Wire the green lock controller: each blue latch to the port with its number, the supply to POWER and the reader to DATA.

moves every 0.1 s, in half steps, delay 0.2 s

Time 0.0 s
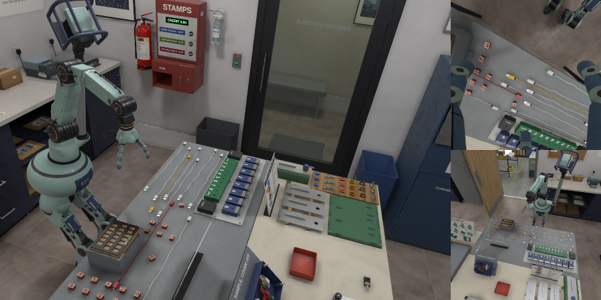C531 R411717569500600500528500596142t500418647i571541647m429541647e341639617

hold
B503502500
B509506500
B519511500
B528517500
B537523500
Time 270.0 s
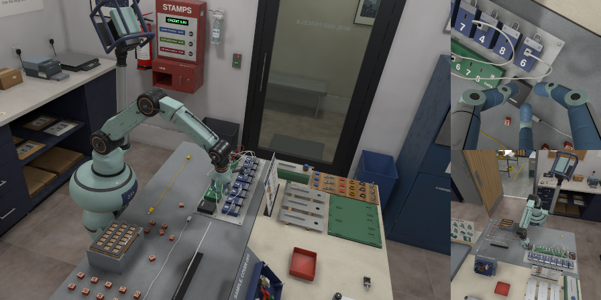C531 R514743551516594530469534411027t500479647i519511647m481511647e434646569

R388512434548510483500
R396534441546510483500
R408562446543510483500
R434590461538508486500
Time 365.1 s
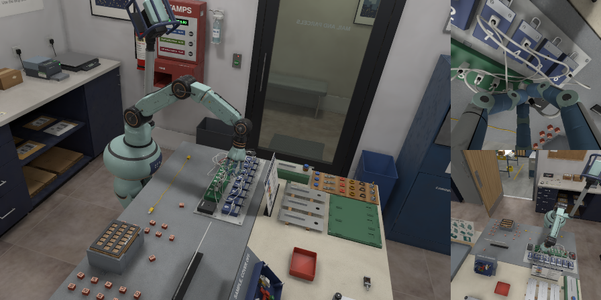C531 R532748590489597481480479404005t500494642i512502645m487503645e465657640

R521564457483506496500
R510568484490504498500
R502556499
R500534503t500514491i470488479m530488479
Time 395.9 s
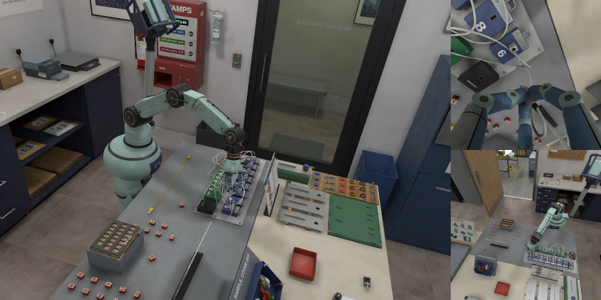C531 R531743558505595470532470410005t500493643i511505644m489505644e461660628

R527508532488438492500t500502499
R521510537492438491500
R515514540495438491500
R506514542496440493500i468494477
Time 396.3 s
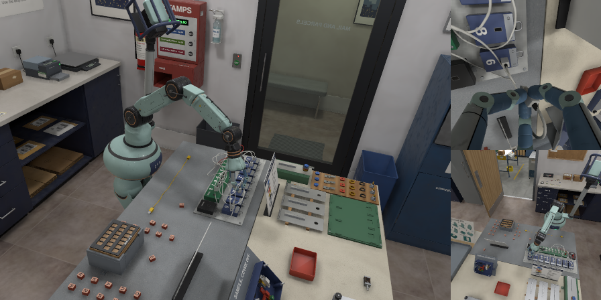C531 R538746565525591468567460437005t500493643i511505644m489505644e458653632

R499518545498442494500
R492534540497452497500
R488556533499466498500m532493477
R489570522502480499500
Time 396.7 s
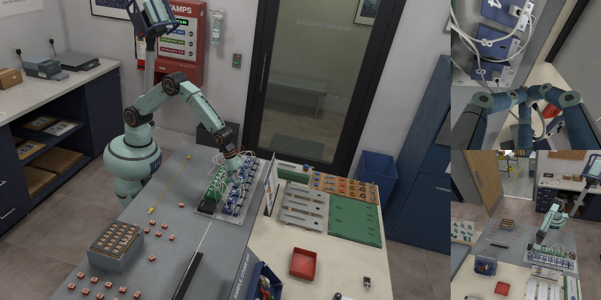C531 R540749575541589480584454472005t500493643i511505644m489505644e454650633

R493570511t500501500
R497556503500498500500
R500538500
R500518500
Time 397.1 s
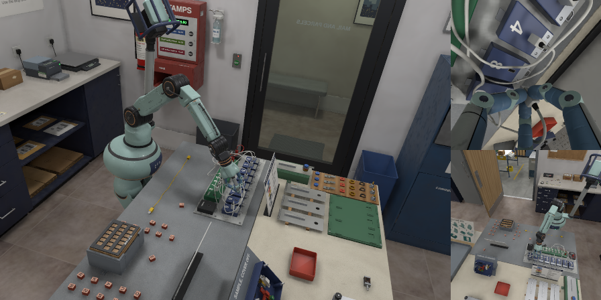C531 R538763579544588485587454482005t500493643i511505644m489505644e457655630

Rt500516490i474486481m526486481
hold
hold
R497504500501500502500
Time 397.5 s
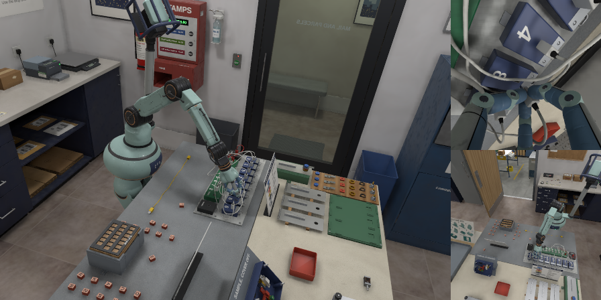C531 R538767579544588485587454482004t500494643i512504644m489504644e458656629

R496508498503502503500i473487480
R494512499
R494512499503502503500
R497510500
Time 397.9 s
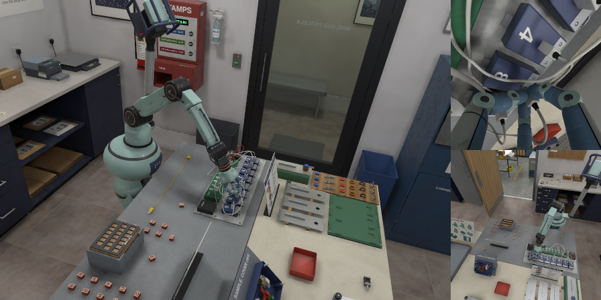C531 R537768578543589485587455481004t500494643i512504645m489504644e459657629

R500508500
R500508500
R498508501499500498500
R498508501499500493500
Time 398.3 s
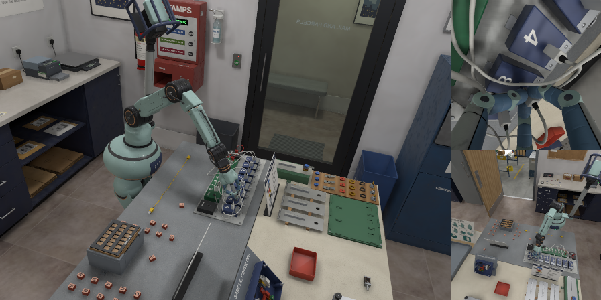C531 R537770578542590486588456480004t500494643i512504645m489503644e459658628

R498512501498500488500
R498514501497500487500
R497514500497500487500
R499518498
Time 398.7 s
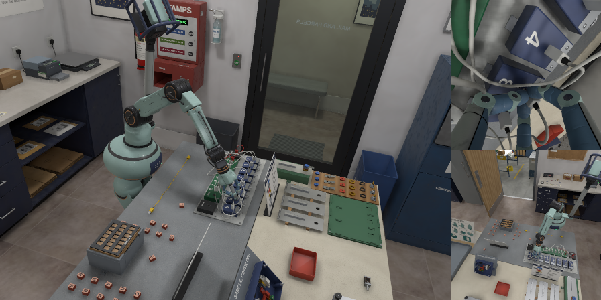C531 R536771579546587485585452481002t500496641i512503644m489503644e459657628

R502520499
R504518499
hold
hold
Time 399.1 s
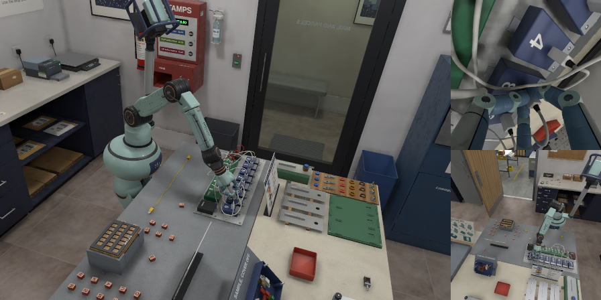C531 R536772579551584484582446482001t500497641i511504644m489502644e458657627

hold
hold
R508512501503500510500t500510494i474488482m526489483
R510512500507500518500t500509495i476489484m524490484
